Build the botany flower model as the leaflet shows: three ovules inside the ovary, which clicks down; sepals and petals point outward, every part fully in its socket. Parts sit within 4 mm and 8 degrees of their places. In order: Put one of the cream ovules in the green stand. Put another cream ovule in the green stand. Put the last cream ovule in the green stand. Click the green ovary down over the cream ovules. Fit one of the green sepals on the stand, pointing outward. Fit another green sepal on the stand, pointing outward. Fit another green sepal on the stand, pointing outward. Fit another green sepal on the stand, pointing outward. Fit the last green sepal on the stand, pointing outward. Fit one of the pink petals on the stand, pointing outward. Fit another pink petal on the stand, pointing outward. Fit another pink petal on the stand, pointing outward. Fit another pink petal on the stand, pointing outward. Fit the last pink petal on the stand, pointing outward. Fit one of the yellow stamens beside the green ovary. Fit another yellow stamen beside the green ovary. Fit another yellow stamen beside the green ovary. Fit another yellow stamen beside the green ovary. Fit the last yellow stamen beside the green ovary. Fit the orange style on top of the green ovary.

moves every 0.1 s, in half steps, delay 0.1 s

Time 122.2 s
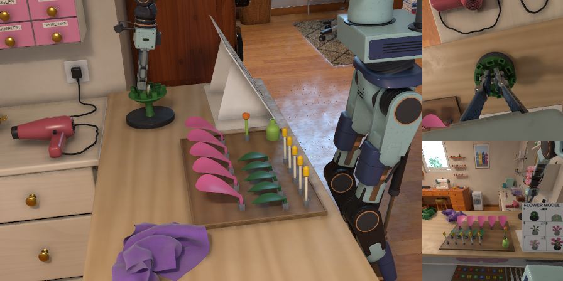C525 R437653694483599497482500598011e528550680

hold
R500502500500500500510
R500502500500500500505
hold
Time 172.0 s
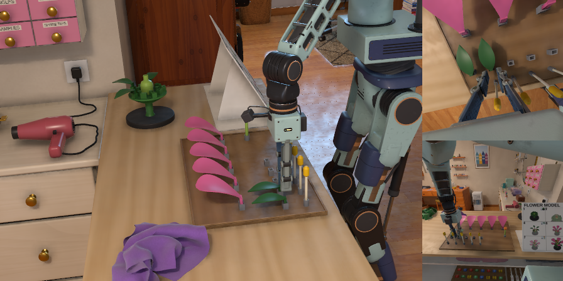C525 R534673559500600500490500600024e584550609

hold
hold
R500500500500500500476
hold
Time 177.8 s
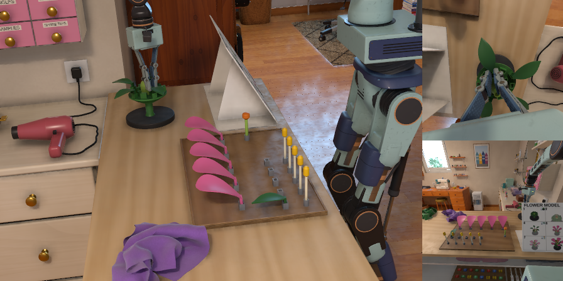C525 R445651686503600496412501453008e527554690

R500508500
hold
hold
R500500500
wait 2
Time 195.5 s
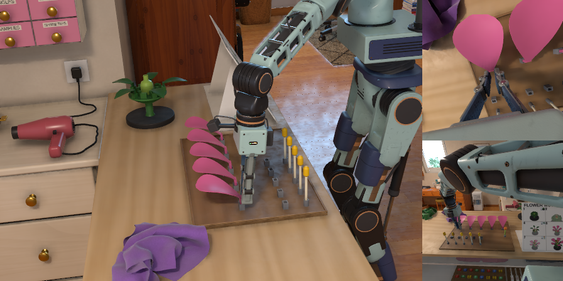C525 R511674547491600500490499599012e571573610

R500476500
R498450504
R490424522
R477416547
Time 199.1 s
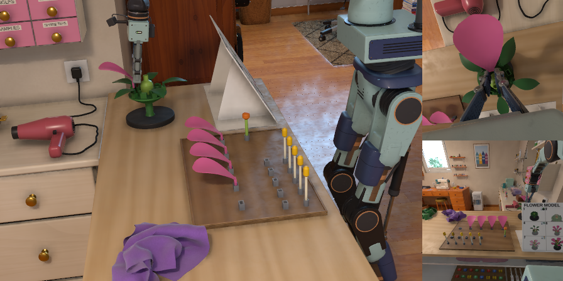C525 R434646694486599498483499598012e527553684

hold
hold
R500500500
R496504498
R494506499
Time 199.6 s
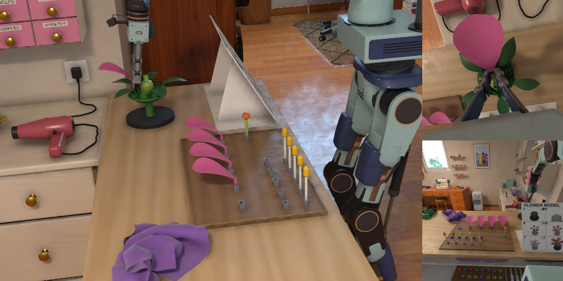C525 R434647694486599498483499598012e527553684

R496508500
R498510499
R498508499
R500508500
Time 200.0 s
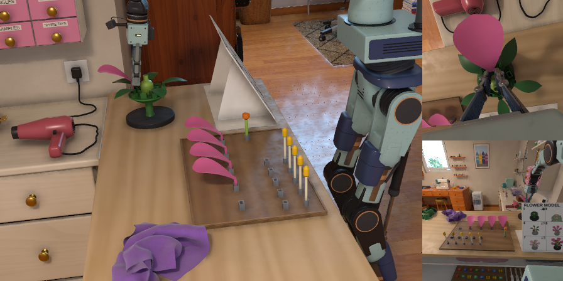C525 R433649693486599498483499598012e527556684

R500508500
R500510500
R500510500
R500510500
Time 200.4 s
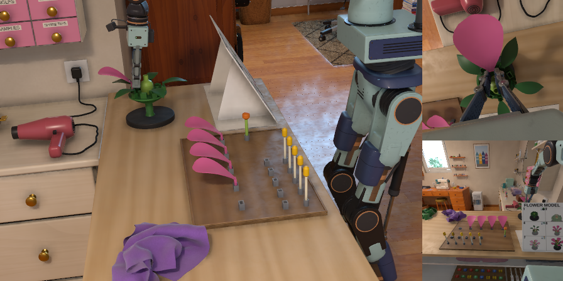C525 R433651693486599498483499598012e526557684

R500508500
R500508500
hold
hold
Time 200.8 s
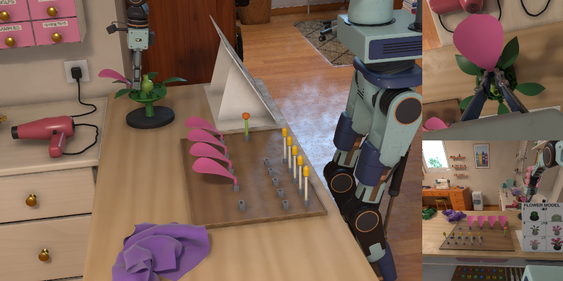C525 R433652693486599498483499598012e526558684

R500504500498500499510
R500502500500500500509
hold
hold
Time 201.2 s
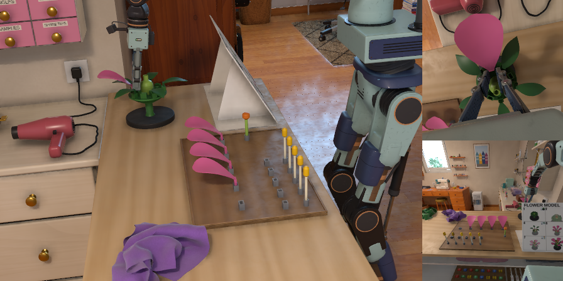C525 R433652693486599498483499598021e526558684

R500500500
R500482500
R503456497e504478491
R513432481e512452477
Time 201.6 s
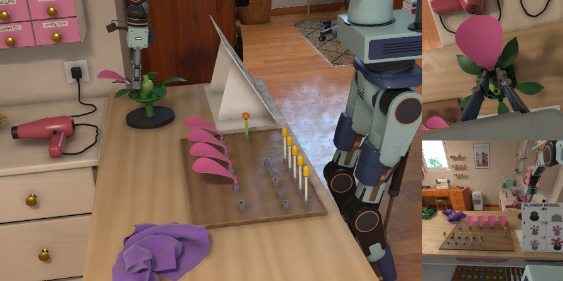C525 R433650693486599498483499598021e526557684

R525428459500500500507
R542452429501500498500
R558488408
R564510395499502497500
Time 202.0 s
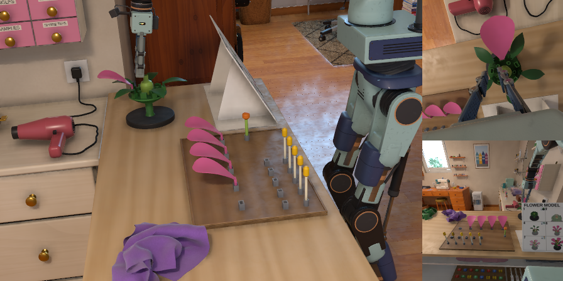C525 R440638682486599498483500598028e531543677

R566516396499502497500
R565520398
R566522396502502496500
R563522397e536486433
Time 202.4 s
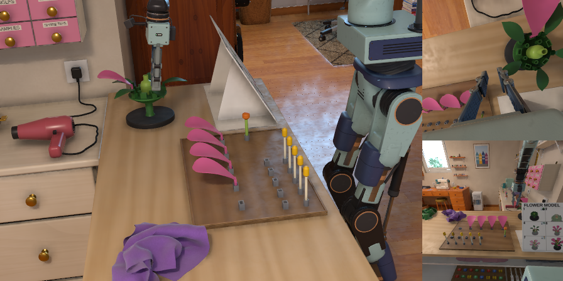C525 R454642659487599498484500599028e540533662

R564522395499502497500e537488436
R566522396499502497500
R566520396
R563520397501502498500
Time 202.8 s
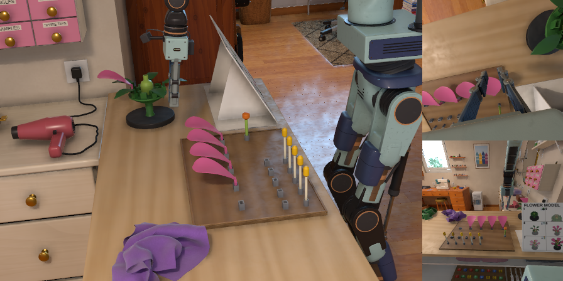C525 R468646637488599499485500599028e549530648

R563520397499502497500
R566522396499502497500
R565522398499502497500
R567522394499502497500
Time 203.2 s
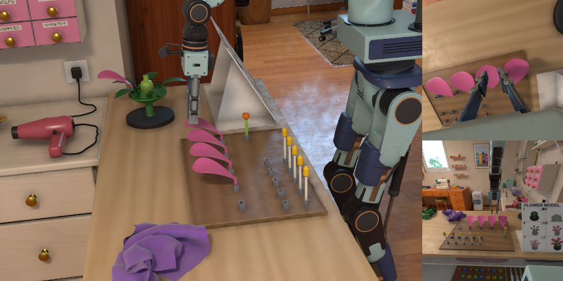C525 R481651614489599499487500599028e557530637

R563522397501502498500e544524445
R563522397501502498500e546528446
R565522398
R561522402498502499500
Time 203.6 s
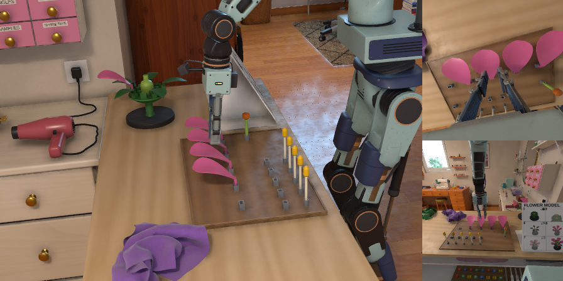C525 R495656591491600500489499599028e566535625

R554524412
R544526430
R533528445
R521528463
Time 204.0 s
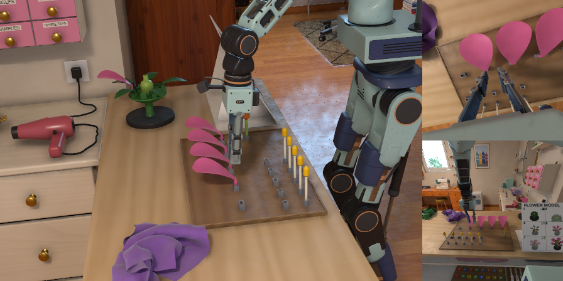C525 R507662573491600500489500599028e574544616

R512526479
R503518493498500499500
R501510498
R500506500
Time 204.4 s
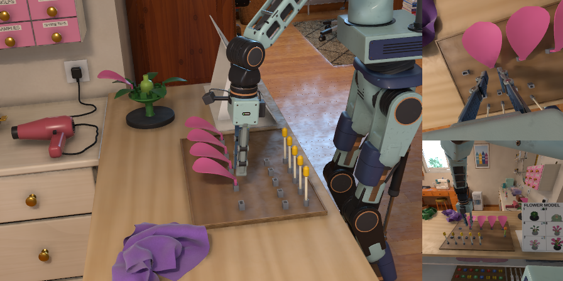C525 R508666570491600499490500599028e574547614

hold
R500502500
hold
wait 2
R499514502
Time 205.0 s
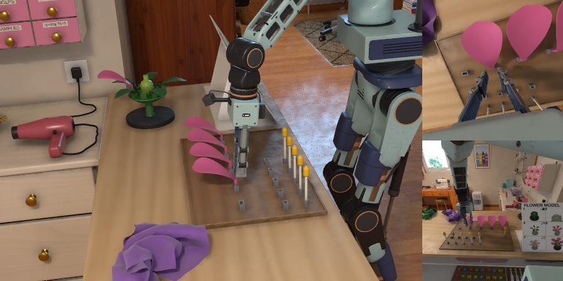C525 R508667570491600499489500599028e573548614

R499530502
R500534500
R500526500
R500514500
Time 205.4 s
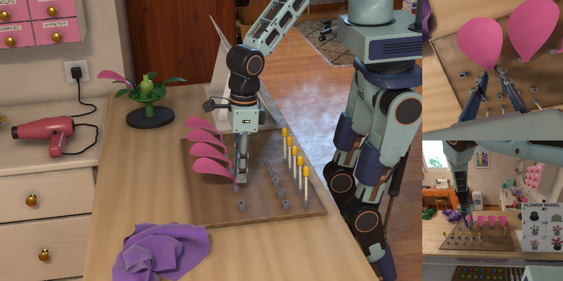C525 R508672570492600499489500599028e572551614

R500506500
hold
R500500500500500500472
hold
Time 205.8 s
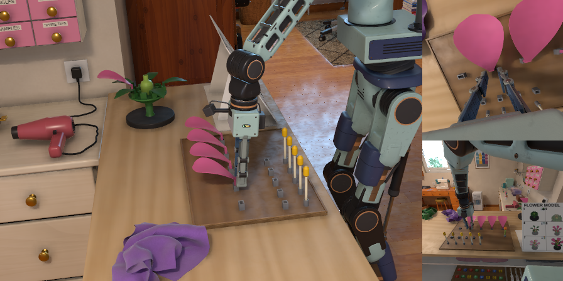C525 R508673570491600499489500599028e572552613

hold
hold
hold
hold
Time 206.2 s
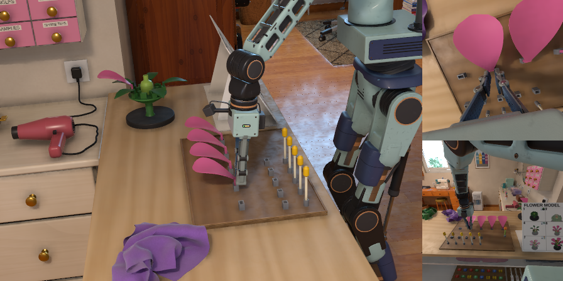C525 R508673570491600499489500599012e572552613

hold
hold
R500476500
R498450505
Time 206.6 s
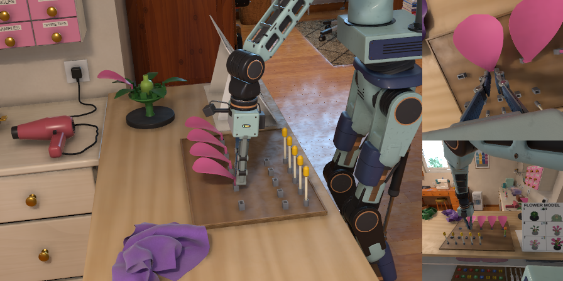C525 R508673570491600499489500599012e572552613

R487428525500504500500
R473420551500508500500e503440523
R456432579501514498500
R446452597503520499500
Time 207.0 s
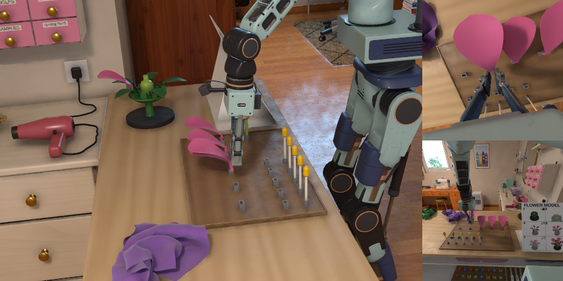C525 R504658577491600498494501600012e573538619

R436468610502524501500
R437474612502526501500
R437478612502528501500
R439478609501530503500
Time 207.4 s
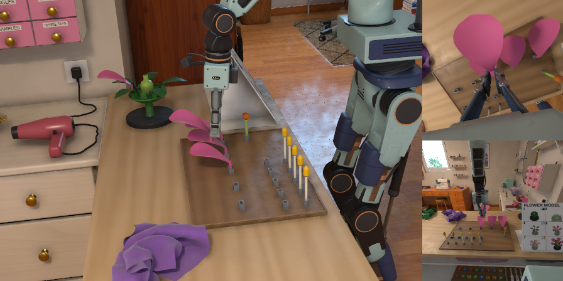C525 R493651598491600501509500600012e567533626

R438478610501534503500
R440478611502534501500e468496532
R436478614502536501500e464502532
R438478610501536503500e463506534
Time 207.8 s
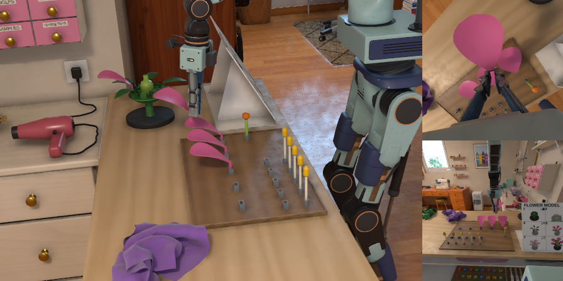C525 R480646622490599503533500594012e560530634

R438478610501536503500e460510537
R438478610501534503500e459514539
R437478612501534503500
R438478610502534501500
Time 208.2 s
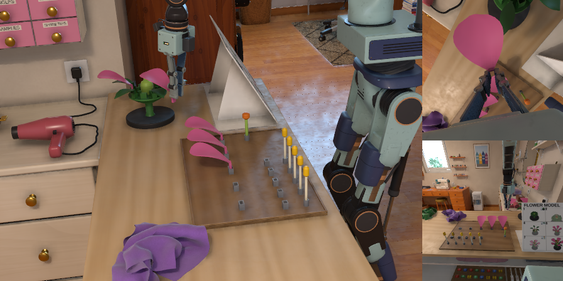C525 R466641647491599507557500582012e552532642

R438478610502532501500
R438480610501530503500
R439480613501528503500
R440480611501526503500
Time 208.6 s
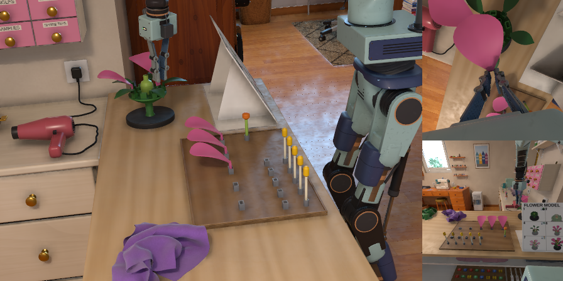C525 R453637671492599510575500566012e541538654

R441490605501524503500
R445504596501520503500
R457524577502514501500
R469540554502508501500
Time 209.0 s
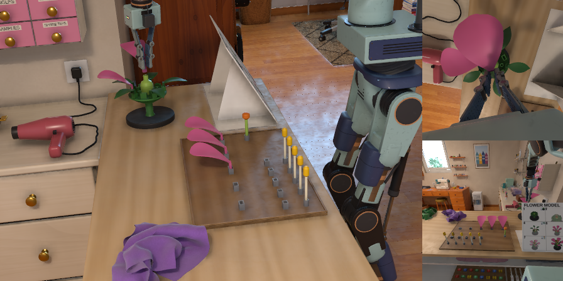C525 R441635694494599512586500551012e530549671

R482542527
R491536511
R497524503499500502500
R500514500
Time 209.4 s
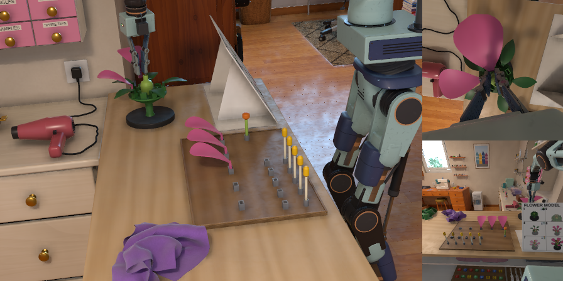C525 R436643702494599513588499548012e526560679

R500508500
R501506498
R500506500
hold
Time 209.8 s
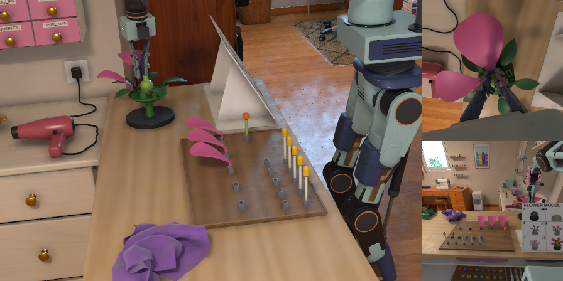C525 R436646702494599512588500547012e526561679

hold
R500500500
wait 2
R500502500
R501504503
R503508503
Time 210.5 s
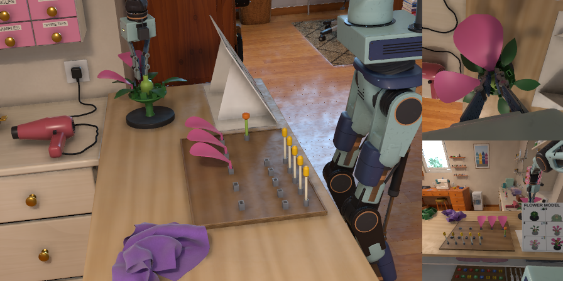C525 R436646702494599512588500547012e526561679

R502508501
R500508500
R500510500
R500512500
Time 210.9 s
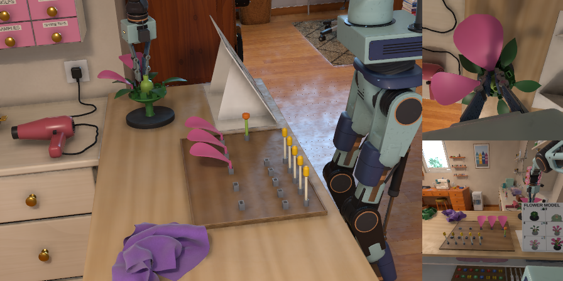C525 R437648702494599512588500547012e526561679

R500510500
R500510500
R500510500
R500510500
